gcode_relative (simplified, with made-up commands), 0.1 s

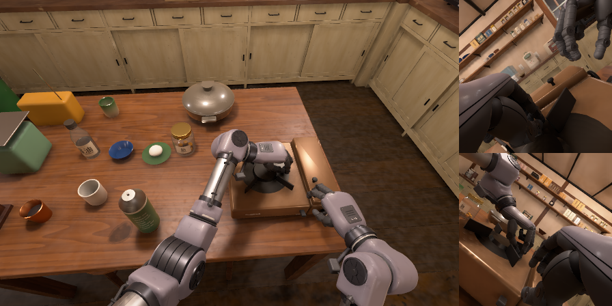R 557 -143 834, 50 28 -82, 72 39 57, 30, tips 15 24 124, 22 70 125, 5 69 125, -11 39 64, -27 37 58. L 672 -54 802, 16 -48 -87, -27 82 -50, 0, tips 15 -46 121, 21 -53 126, 5 -48 124, -12 -42 59, -27 -39 53. Base. Head 14 52. Camera 233 19 1406, 60 15 -78, 25 -97 0

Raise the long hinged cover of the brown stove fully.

T1 G91 G1 X9.8 Y-2.0 Z5.0 A-0.8 B3.9 C-1.2 S30.5
T1 M100 (middle) 0.0 0.0 1.0
T2 M100 (thumb) -1.0 6.8 2.5
T2 M100 (index) 0.0 -2.5 1.5
T2 M100 (middle) 0.0 -1.5 1.7
